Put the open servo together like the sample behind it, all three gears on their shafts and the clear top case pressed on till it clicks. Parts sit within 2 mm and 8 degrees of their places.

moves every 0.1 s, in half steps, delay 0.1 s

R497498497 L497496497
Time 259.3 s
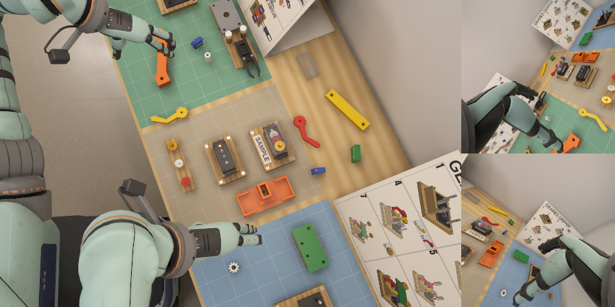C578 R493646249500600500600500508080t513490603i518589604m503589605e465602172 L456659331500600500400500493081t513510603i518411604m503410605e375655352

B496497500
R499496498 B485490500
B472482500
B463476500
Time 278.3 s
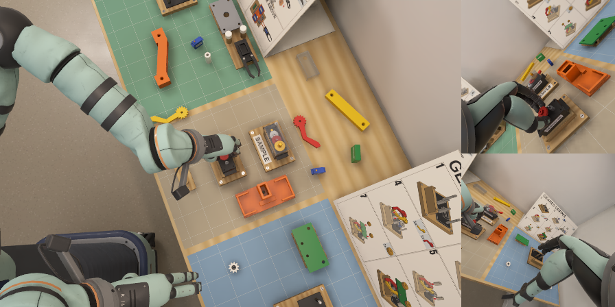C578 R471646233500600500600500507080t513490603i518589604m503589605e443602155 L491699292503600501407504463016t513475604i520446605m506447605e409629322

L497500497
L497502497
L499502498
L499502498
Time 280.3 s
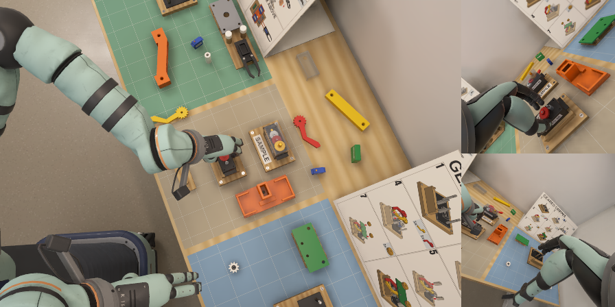C578 R471646233500600500600500507080t513490603i518589604m503589605e443602155 L491698292503600501407504463027t513480604i520440605m506441606e409629322

L448468510
L421478518
L404490523
L400504524
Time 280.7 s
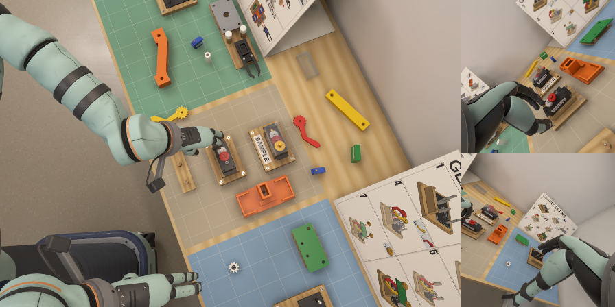C578 R471646233500600500600500508080t513490603i518589604m503589605e443602155 L476694296504600501407505463028t513481604i520440605m506441606e393634331

L408520521
L431536515
L462548507
L484546502
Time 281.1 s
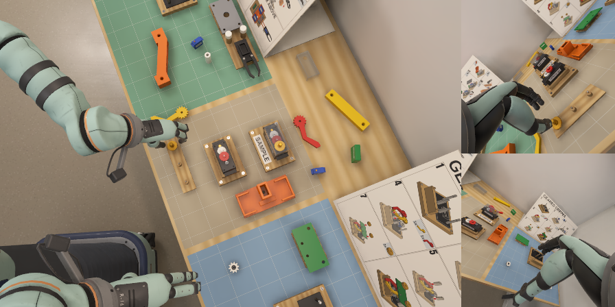C578 R471646233500600500600500507080t513490603i518589604m503589605e443602155 L461702300504600501407504463028t513481604i520440605m506441606e380643336

L493532498
L497516497
L497504499
hold
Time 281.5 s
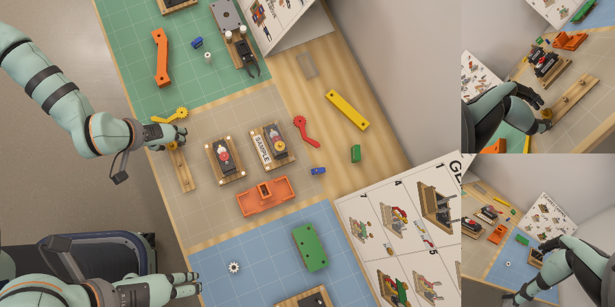C578 R471646233500600500600500507080t513490603i518589604m503589605e443602155 L461707300503600501407504463028t513481604i520440605m506441606e381642336

hold
hold
Lt500495500i500505500m500506500
hold
Li500505500m500506500
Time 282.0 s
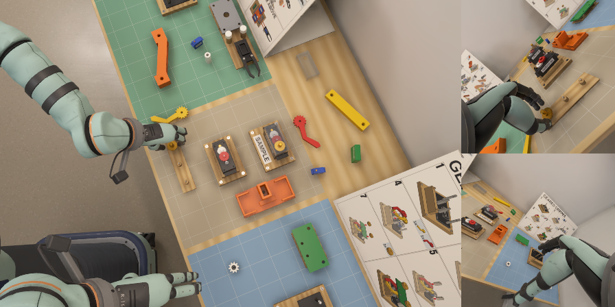C578 R471646233500600500600500507080t513490603i518589604m503589605e443602155 L461707300503600501407504463021t513478604i520444605m506444606e381642336

Lt500496500i500505500m500506500
Lt500497500i500505500m500506500
Lt500497500i500505500m500506499
Lt500496500i500505500m500506499
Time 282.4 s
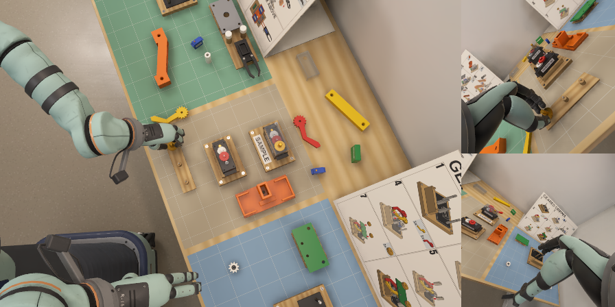C578 R471646233500600500600500507080t513490603i518589604m503589605e443602155 L461707300503600501407504463011t513474604i520449605m506451606e381643336

Lt500496500i500505500m500506500
Lt500496500i500505500
Lt500496500i500506500m500504500
Lt500496500i500504500m500501500
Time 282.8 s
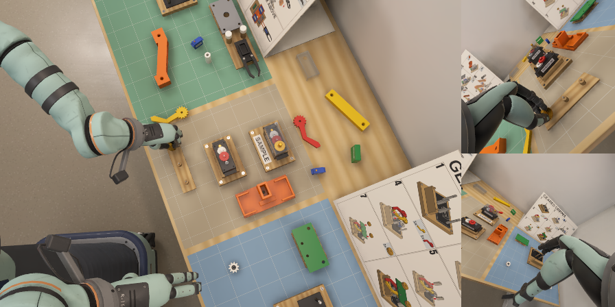C578 R471646233500600500600500507080t513490603i518589604m503589605e443602155 L461707300503600501407504463003t513470604i520454606m506456606e381643336

Lt500497499i499502499m499502499
Lt500497498i499502498m499503498
Lt500495498i499504498m499505498
L497492499m500504499
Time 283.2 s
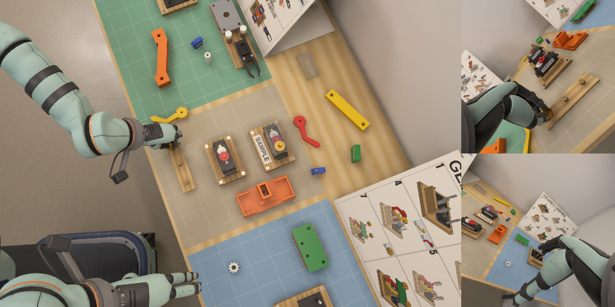C578 R471646233500600500600500507080t513490603i518589604m503589605e443602155 L461707300503600501407504463000t513469604i520455605m505459605e381643336

L499486498m500502500
L499476496
L499464496
L509448495
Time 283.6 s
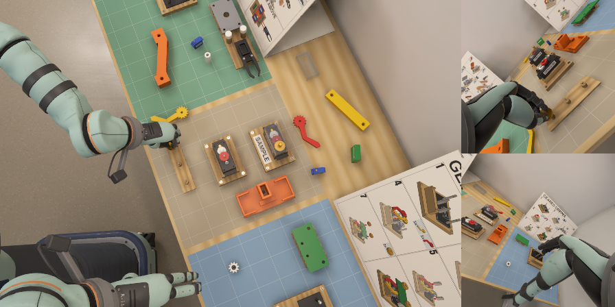C578 R471646233500600500600500507080t513490603i518589604m503589605e443602155 L461702300503600501407504463000t513469604i520455606m505460605e380643336

L526432488
L550436479
L576460470
L589478465e593446457
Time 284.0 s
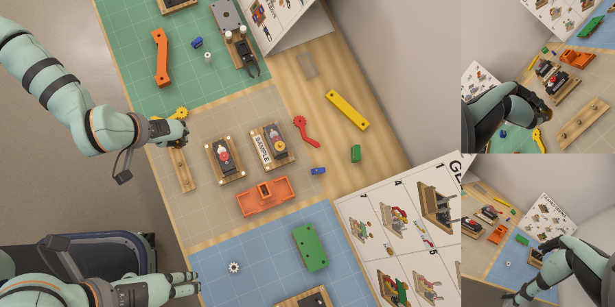C578 R471646233500600500600500507080t513490603i518589604m503589605e443602155 L472691296503600501407503463000t513469604i520455606m505460605e390635332

L587490464
L576500468
L559502476t501495499i499505498
L539508484
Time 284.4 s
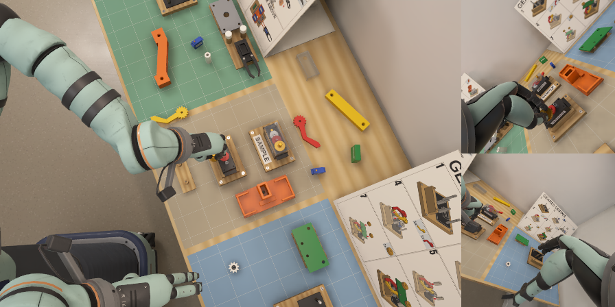C578 R471646233500600500600500507080t513490603i518589604m503589605e443602156 L489691289502600502407503463000t513469604i520455606m505460605e407627322

L520514491
L507512495
hold
L497498499
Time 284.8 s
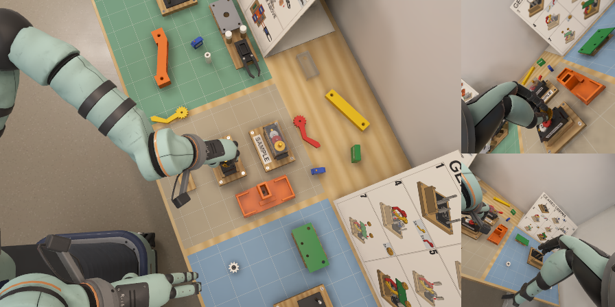C578 R471646233500600500600500507080t513490603i518589604m503589605e443602155 L492693288503600501407503463000t513468604i521456605m505460605e410627320

hold
hold
L498500501
L498502501
L499502498
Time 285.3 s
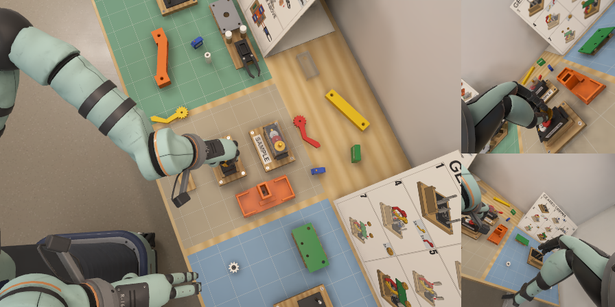C578 R471646233500600500600500507080t513490603i518589604m503589605e443602155 L492694289503600501407504463000t513468604i521456605m505460605e410627320

L499502498
L497500499
hold
hold
L497500499
